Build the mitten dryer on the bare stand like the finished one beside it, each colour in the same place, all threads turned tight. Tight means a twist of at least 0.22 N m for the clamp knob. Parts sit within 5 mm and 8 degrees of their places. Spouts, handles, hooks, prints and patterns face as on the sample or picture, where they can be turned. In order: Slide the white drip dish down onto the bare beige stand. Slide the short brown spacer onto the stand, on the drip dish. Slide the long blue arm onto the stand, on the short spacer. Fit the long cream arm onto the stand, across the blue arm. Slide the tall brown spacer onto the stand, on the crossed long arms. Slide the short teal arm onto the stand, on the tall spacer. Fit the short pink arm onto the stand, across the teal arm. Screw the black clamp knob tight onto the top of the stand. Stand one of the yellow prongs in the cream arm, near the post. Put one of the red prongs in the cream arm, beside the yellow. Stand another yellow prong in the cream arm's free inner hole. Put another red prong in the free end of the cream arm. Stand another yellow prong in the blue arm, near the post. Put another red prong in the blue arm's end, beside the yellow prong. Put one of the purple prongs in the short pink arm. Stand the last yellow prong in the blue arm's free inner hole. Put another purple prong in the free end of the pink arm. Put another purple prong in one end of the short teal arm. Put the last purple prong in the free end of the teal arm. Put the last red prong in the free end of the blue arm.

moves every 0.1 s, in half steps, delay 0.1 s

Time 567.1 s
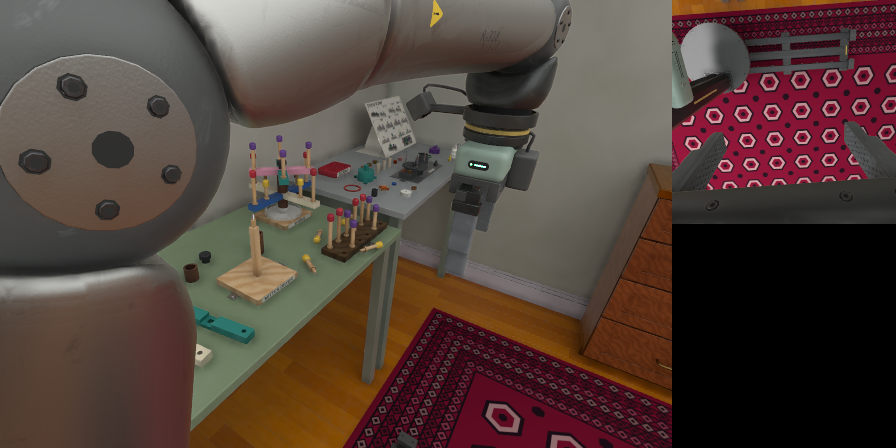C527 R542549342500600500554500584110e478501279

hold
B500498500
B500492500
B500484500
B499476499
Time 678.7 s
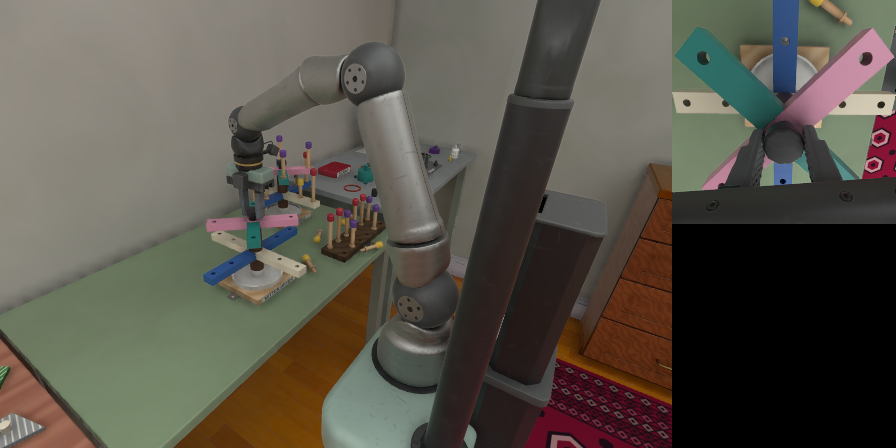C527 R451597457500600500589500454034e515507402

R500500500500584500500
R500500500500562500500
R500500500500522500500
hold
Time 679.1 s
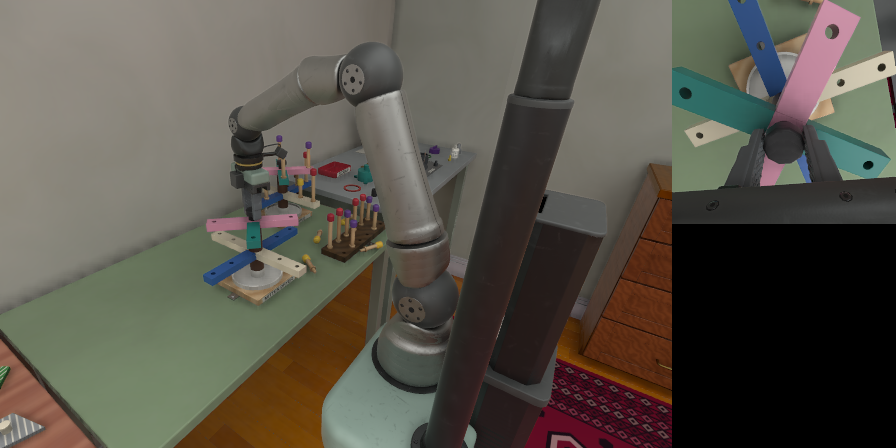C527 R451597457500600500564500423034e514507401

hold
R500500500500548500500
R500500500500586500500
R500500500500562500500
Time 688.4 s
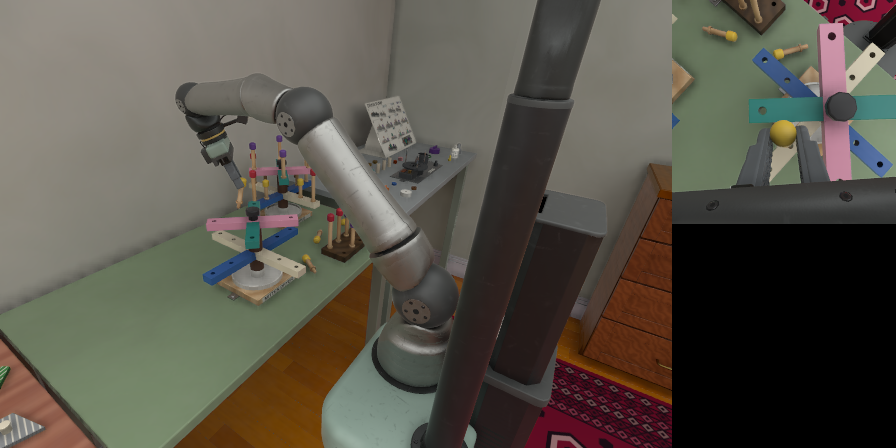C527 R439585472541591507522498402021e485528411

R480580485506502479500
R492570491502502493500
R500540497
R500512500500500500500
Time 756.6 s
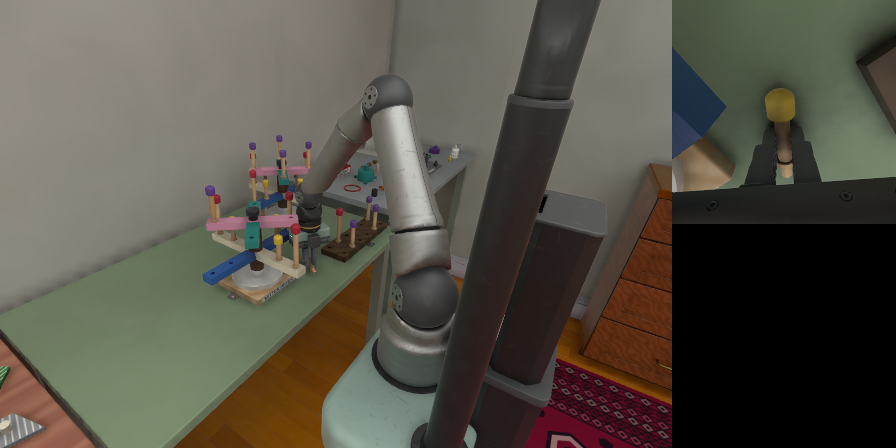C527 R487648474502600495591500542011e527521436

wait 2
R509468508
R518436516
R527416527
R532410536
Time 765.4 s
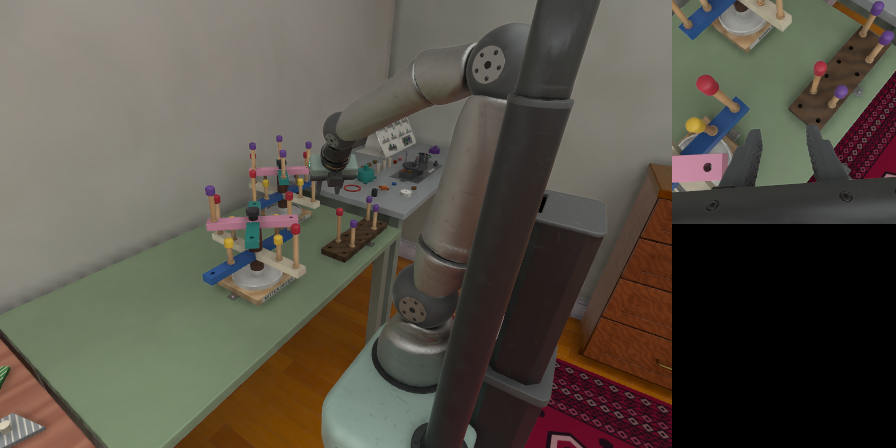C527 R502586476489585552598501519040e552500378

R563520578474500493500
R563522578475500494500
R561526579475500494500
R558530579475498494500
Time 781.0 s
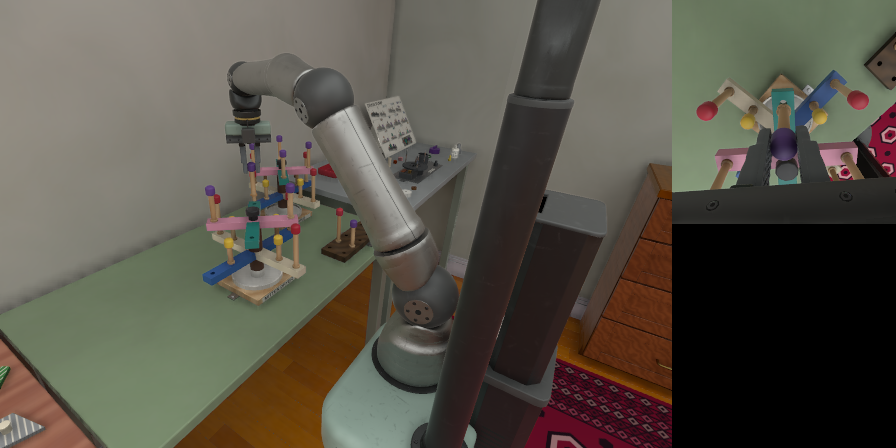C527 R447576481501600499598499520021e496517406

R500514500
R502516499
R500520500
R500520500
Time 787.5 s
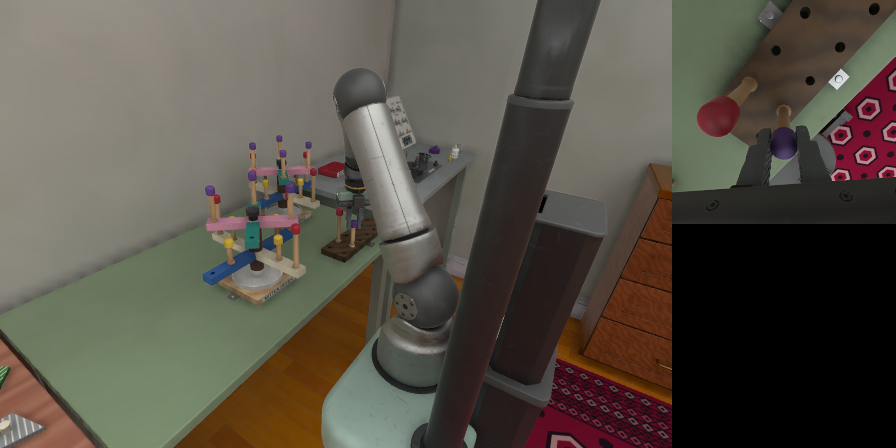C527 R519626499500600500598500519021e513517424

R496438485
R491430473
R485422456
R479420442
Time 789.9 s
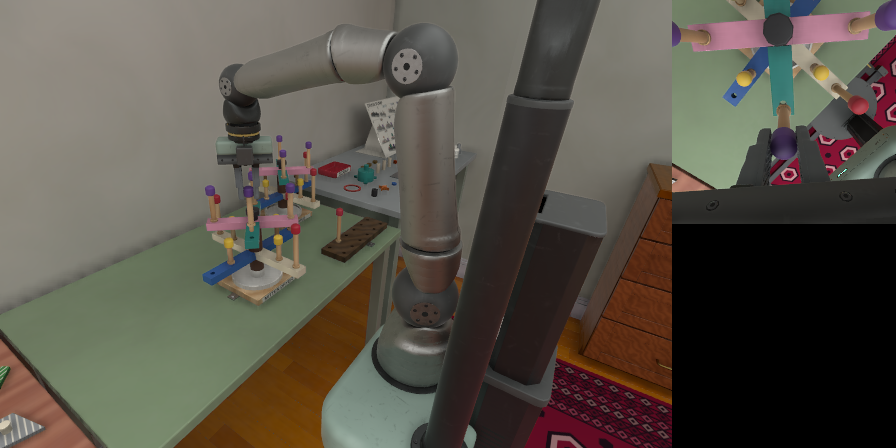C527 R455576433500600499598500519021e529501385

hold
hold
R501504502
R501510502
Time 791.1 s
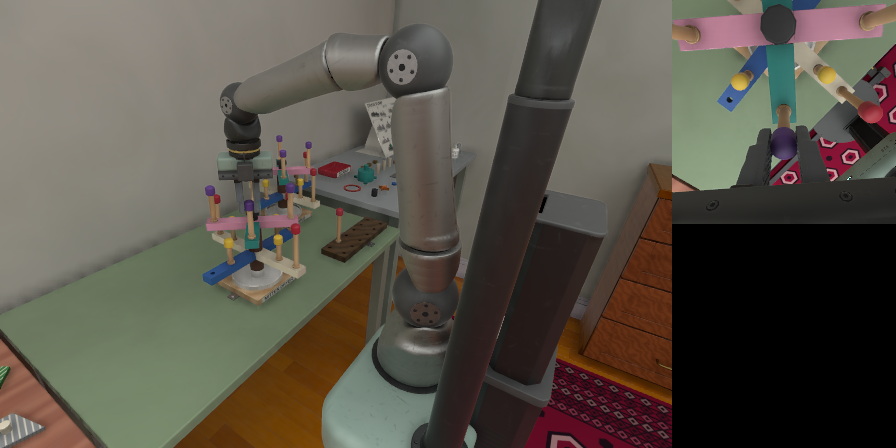C527 R455583433500600500598500519021e528501385

hold
R500504500
R500500500
R500498500
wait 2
R500498500500500500519
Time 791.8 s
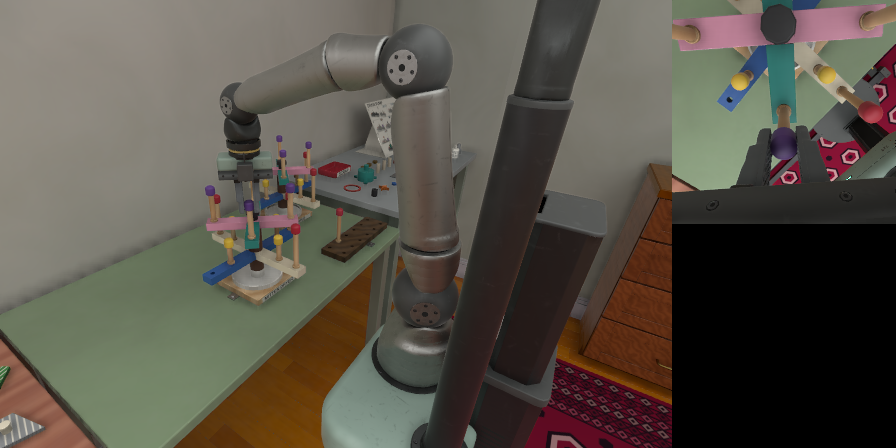C527 R455583433500600500598500519021e528501385

hold
hold
hold
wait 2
R501474504
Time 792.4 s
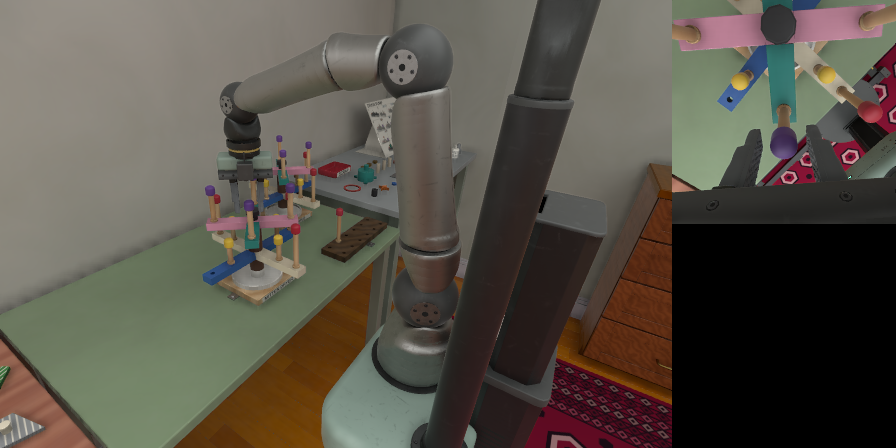C527 R455582433500600500598500519040e528501385

R503448513
R513440536
R523448561
R536466579
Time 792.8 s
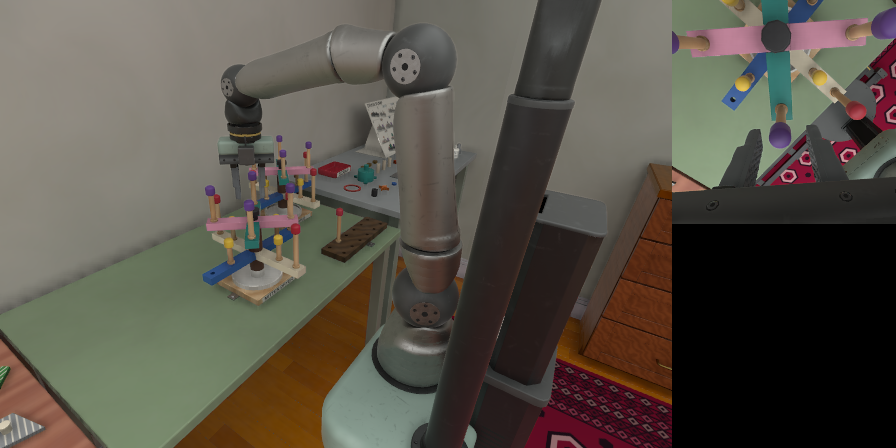C527 R457572438500600500598500519040e529501386

R545488584
R551504585
R552514584e477506519
R553522581
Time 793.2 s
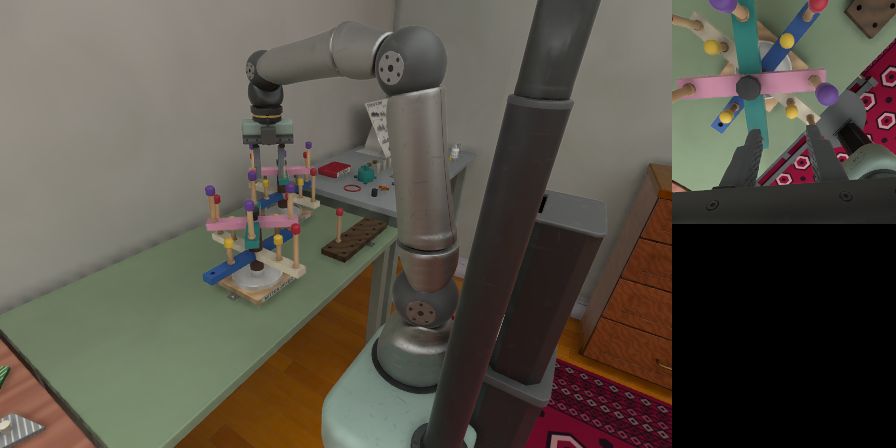C527 R467570457500600500598500519040e525502390

R553528578500500500500
R557534580
R556538576
R556540573
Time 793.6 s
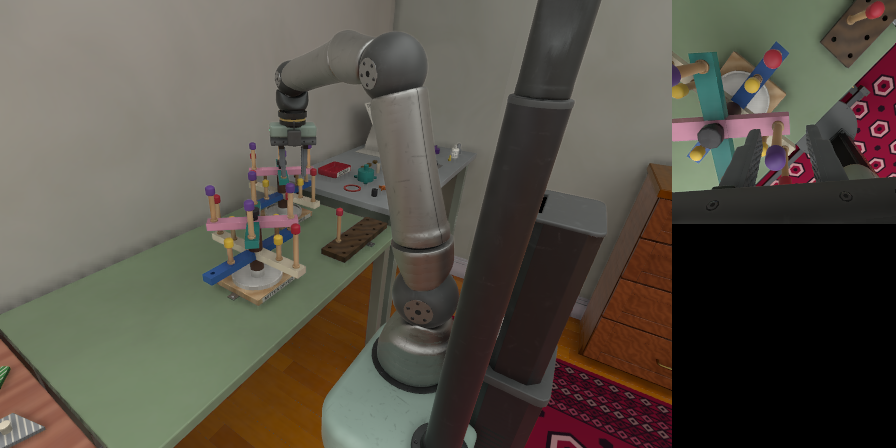C527 R479576475500600499598500519040e520505397

R558542572
R557546570
R557548567
R559552563
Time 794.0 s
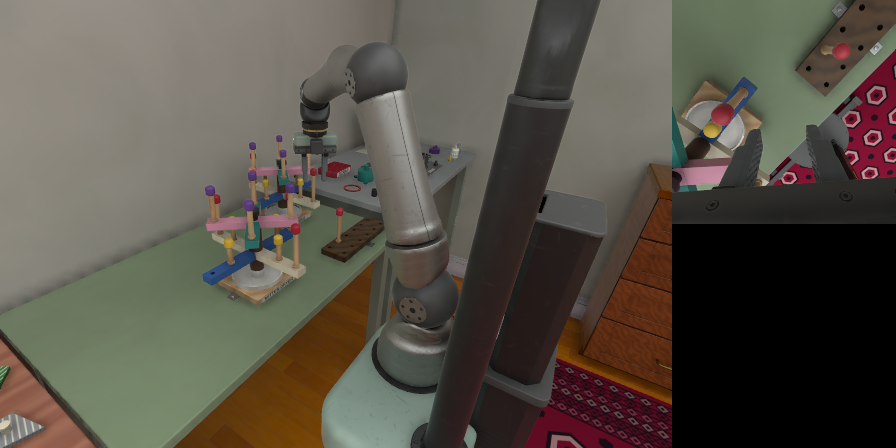C527 R492586491500600499598500519040e515509408

R558554559
R555562556
R549568548
R532568530
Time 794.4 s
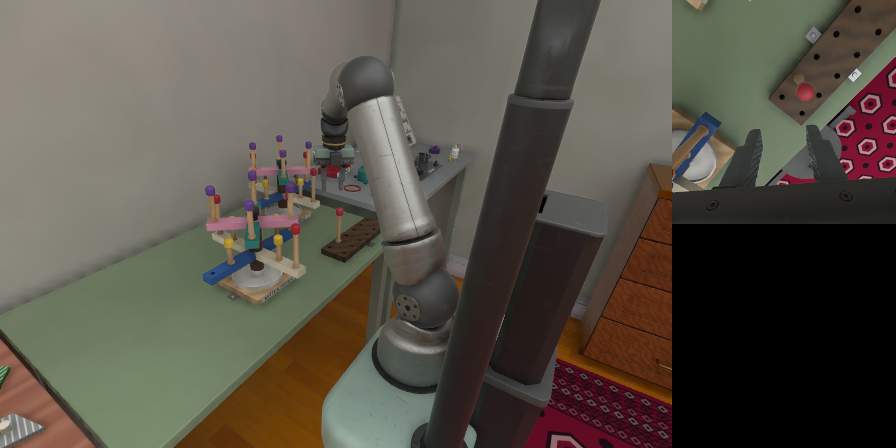C527 R505600504500600499598500519040e513515420

R517560515
R507534505
hold
R500500500
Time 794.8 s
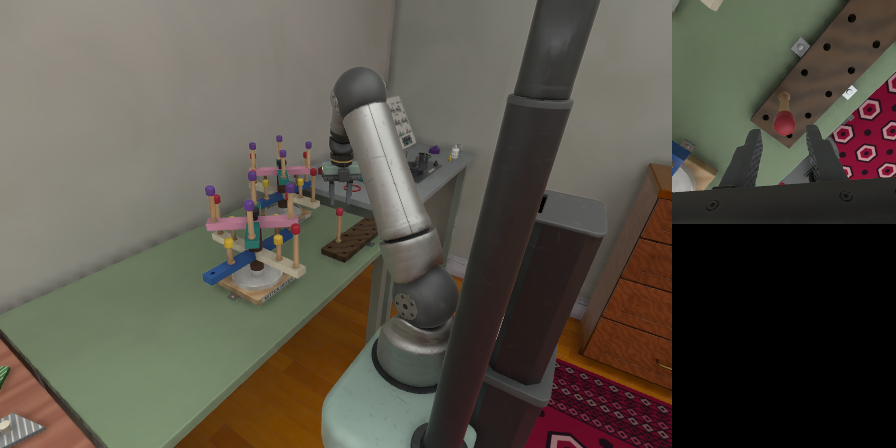C527 R508610507500600499598500519040e512517424

hold
hold
hold
R499520498
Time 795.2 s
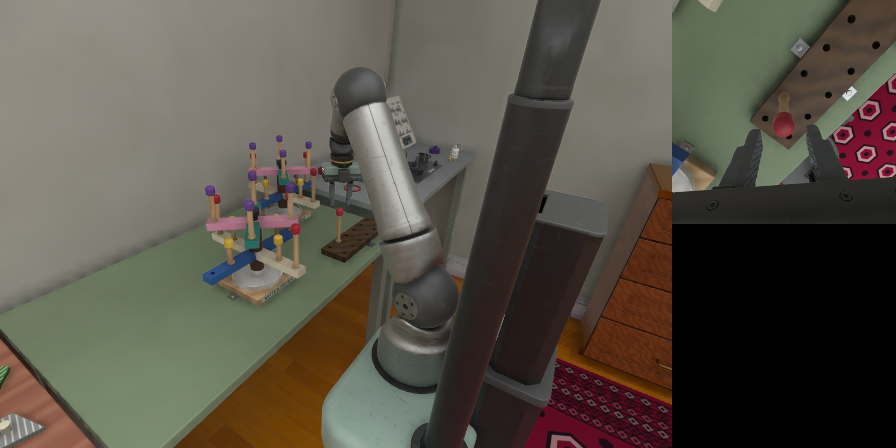C527 R508610507500600500598500519040e512517424

R499540498
R500548500
R500542500
R500524500
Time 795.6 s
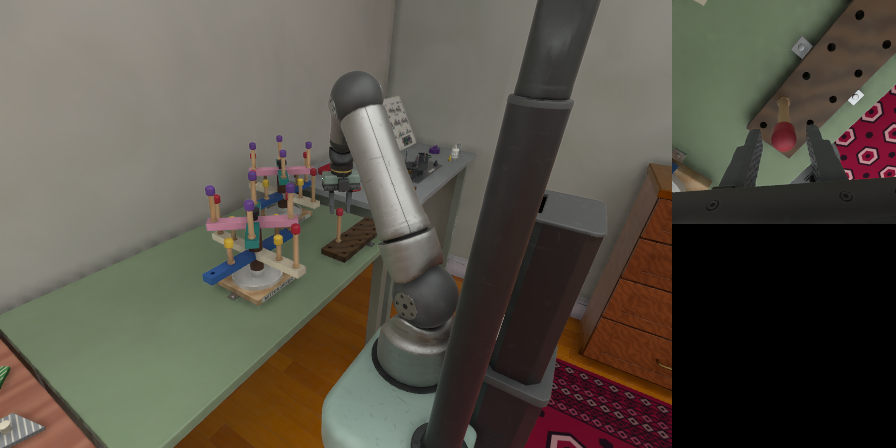C527 R508618507500600499598500519040e511519426

hold
hold
hold
R500500500500500500460
hold
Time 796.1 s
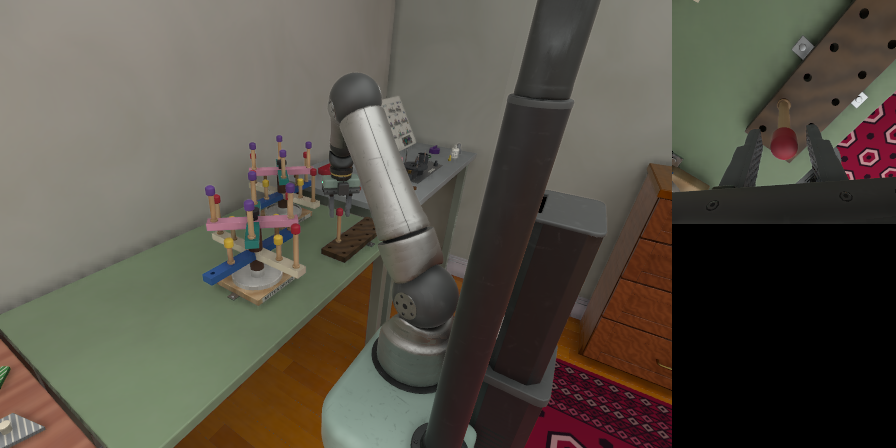C527 R508620507500600500598500519040e511520427

hold
hold
hold
hold
R500480500
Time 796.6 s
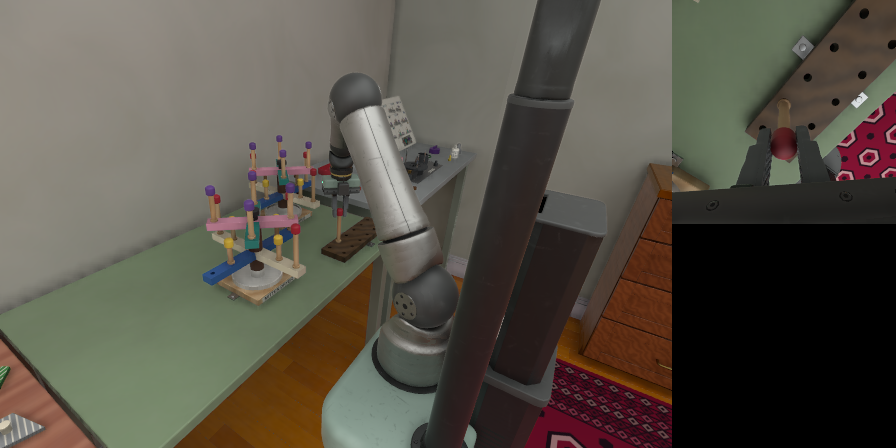C527 R508620507500600500598500519021e511520427

R499458498
R495440494
R488428489
R478420476e504476458
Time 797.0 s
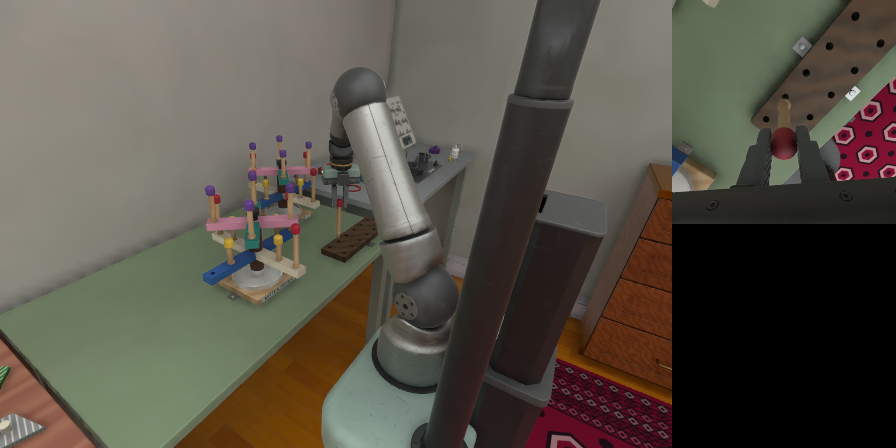C527 R507608506500600500598500519021e513516422

R467416465
R456418456
R453424451
R447430447
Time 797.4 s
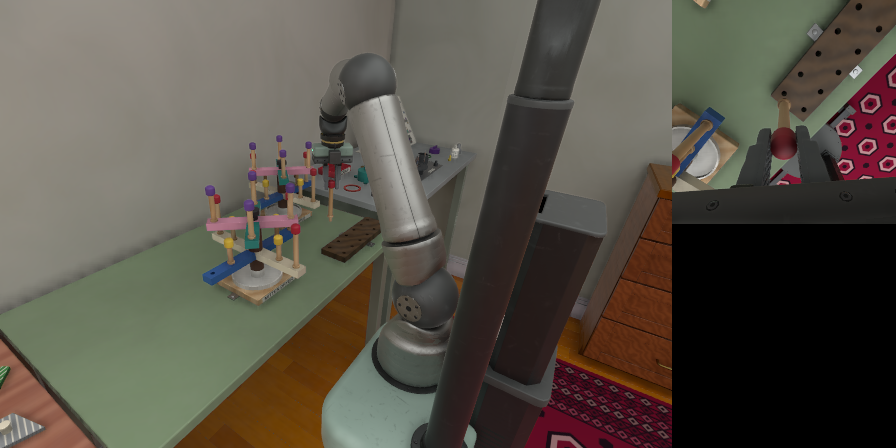C527 R498589496500600500598500519021e515510410

R443436446
R439440444
R436442443
R435446442
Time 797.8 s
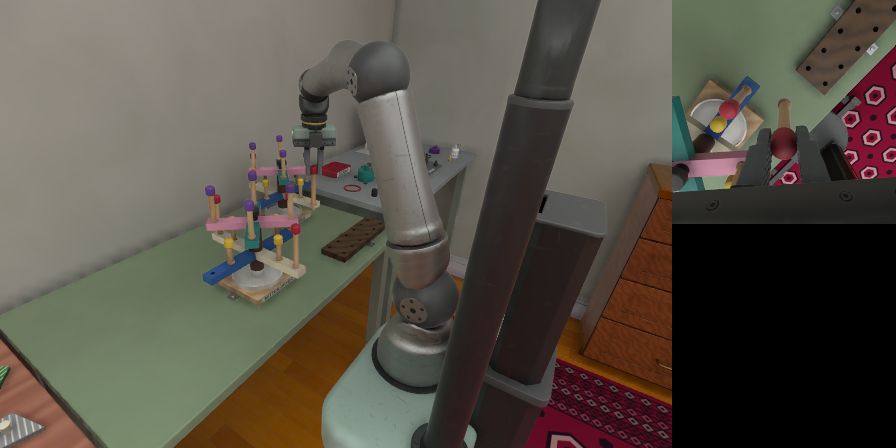C527 R485575484500600500598500519021e518506401

R435450442
R433454439
R431458437
R428464437
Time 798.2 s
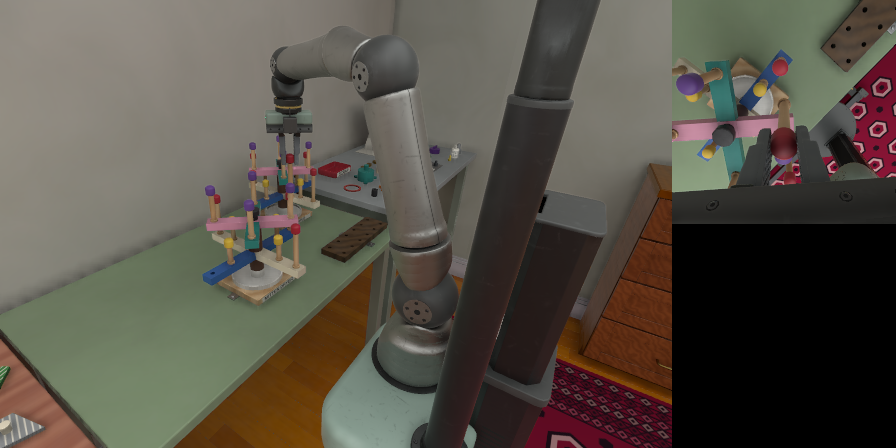C527 R470565470500600500598500519021e519504395

R426470434
R426478434
R426486431
R428498430
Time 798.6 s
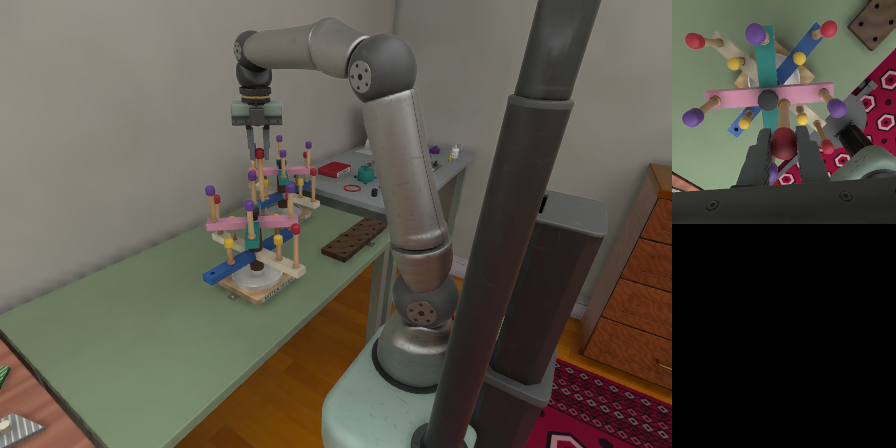C527 R453560455500600500598500519021e517505391

R429510428
R433526430
R439542431
R448558436
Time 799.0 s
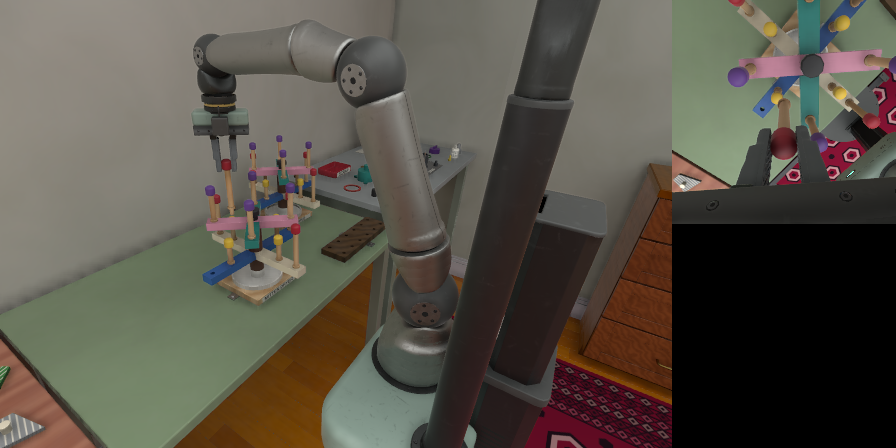C527 R438565439500600500598500519021e512506388

R459572443
R471584454497498500500
R481588467e477508488
R489580480
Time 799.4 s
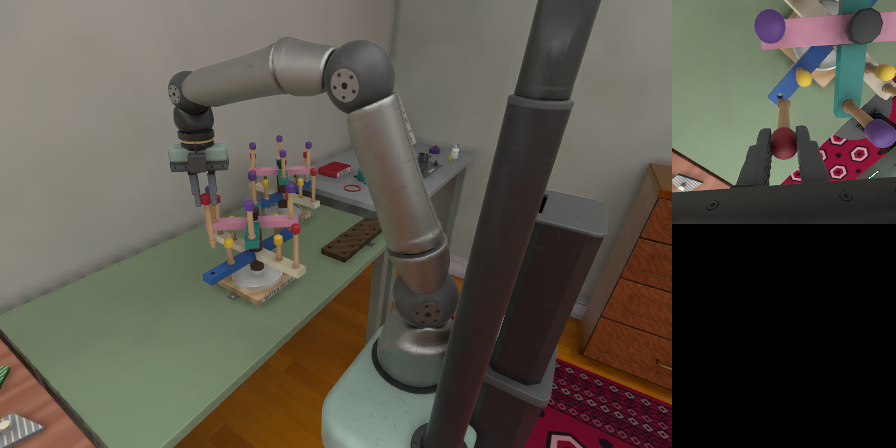C527 R431583429501600498598500520021e508507385

R497566490
R502536499
R500510500
hold
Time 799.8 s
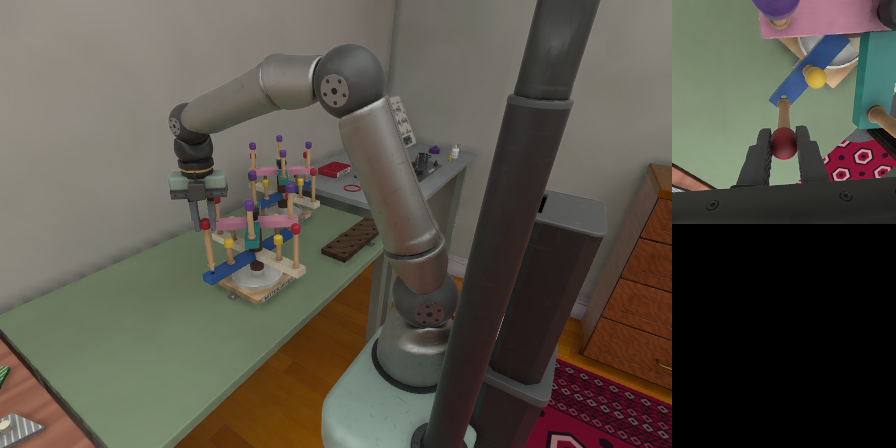C527 R431592427500600499598500520021e505508385

R500500500
hold
R500504500501500502500
R500510500
R502514499
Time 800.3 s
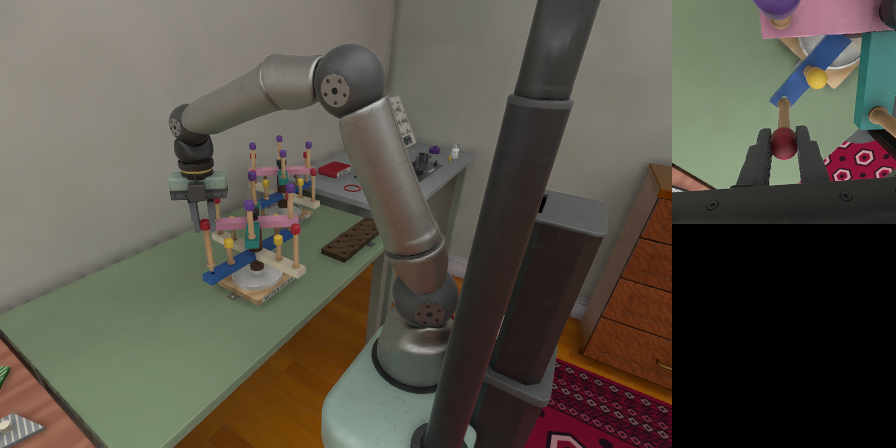C527 R431593427500600499598500520021e506508385

R500518500
R500520500
R500520500
R500524500
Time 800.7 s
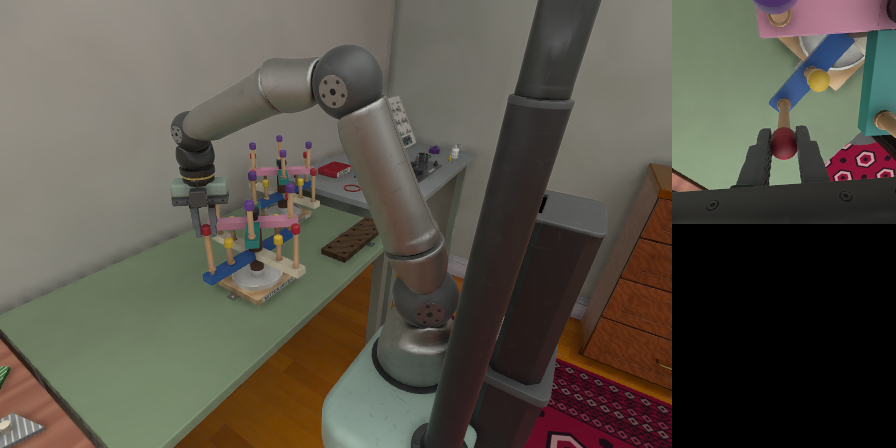C527 R431597427500600499598501520021e505508385

R500526500
R500520500
hold
hold
R500506500
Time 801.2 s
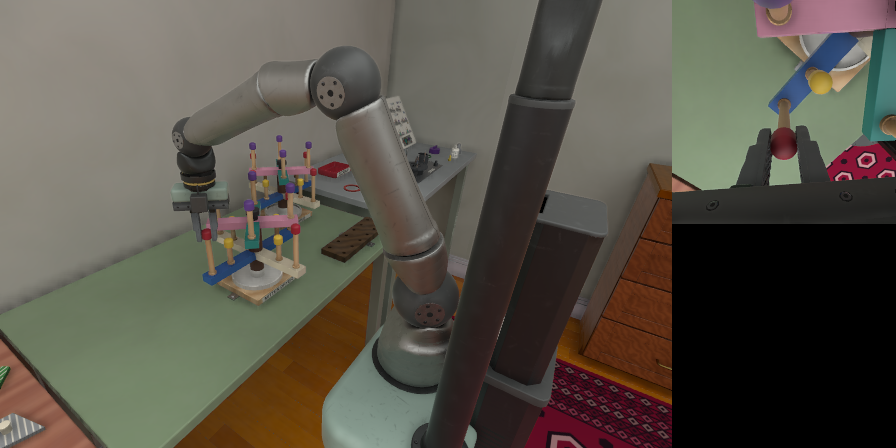C527 R431599427500600499598501520021e504509385

R500500500
hold
hold
R500500500500500500519
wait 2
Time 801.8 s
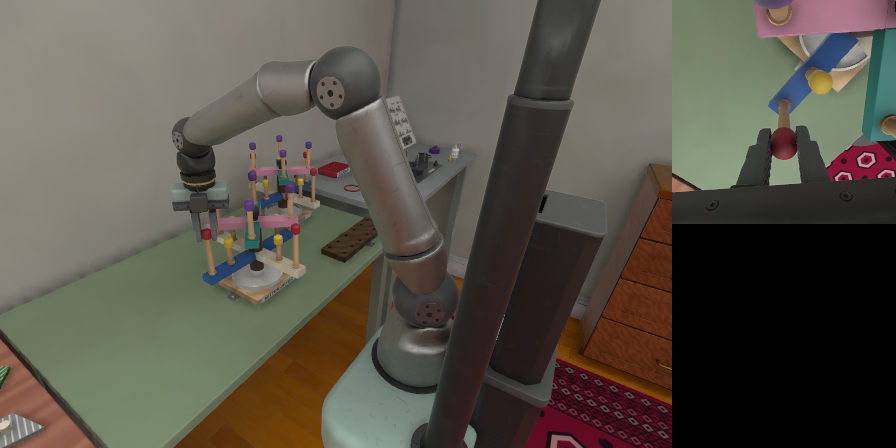C527 R431599427500600499598501520040e504509385

hold
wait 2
R500468500
R500432500
R503410500
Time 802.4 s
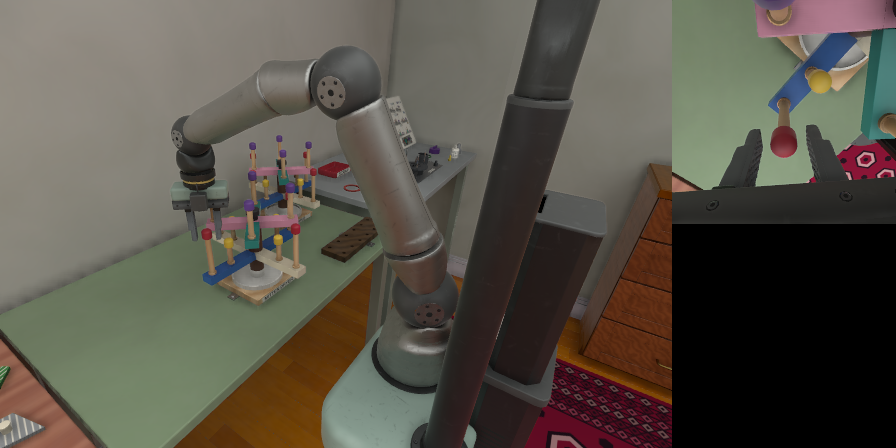C527 R431594427500600499598501520040e506508385

R500402500
R500412500
R500436500
R500466500
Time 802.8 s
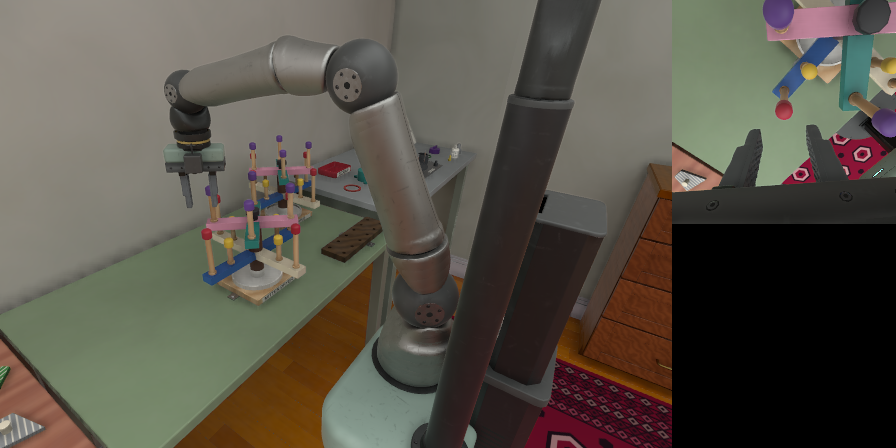C527 R431574427499600499598501520040e510506385

R500490500
hold
hold
hold
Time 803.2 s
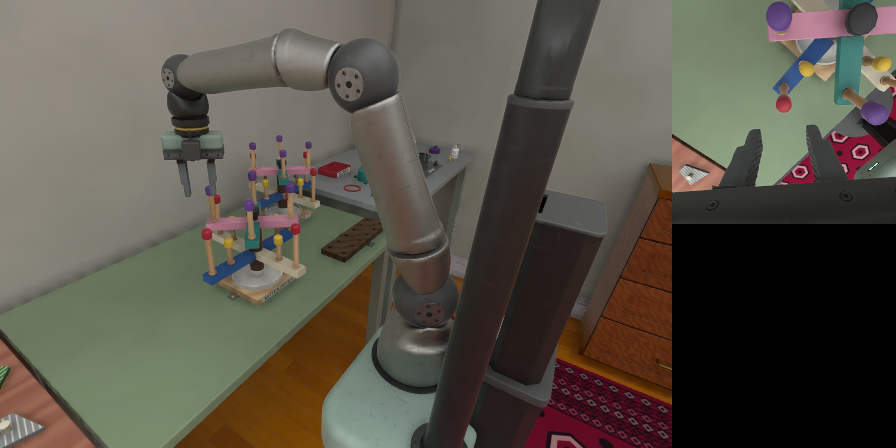C527 R431571427500600499598501520040e510506385

hold
hold
hold
hold
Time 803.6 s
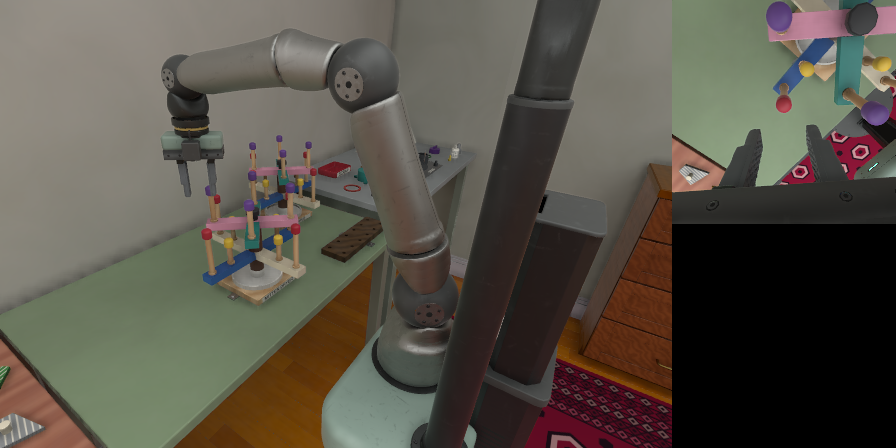C527 R431571427500600499598501520040e510506385

hold
hold
hold
hold
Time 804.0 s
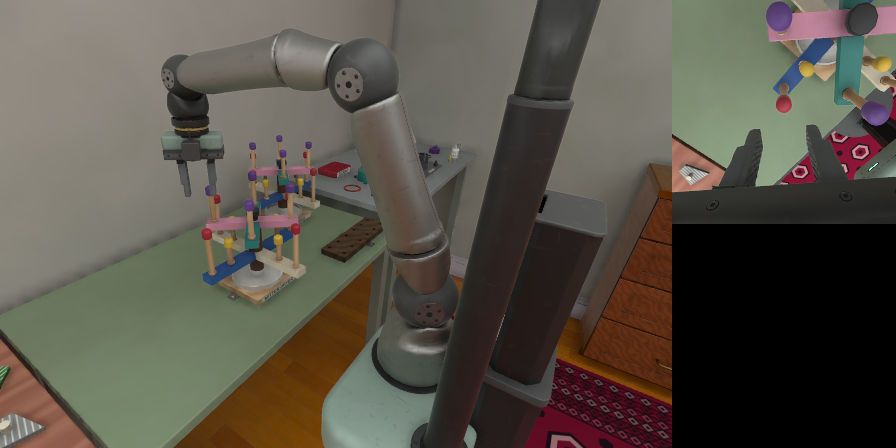C527 R431571427500600499598501520040e510506385

done
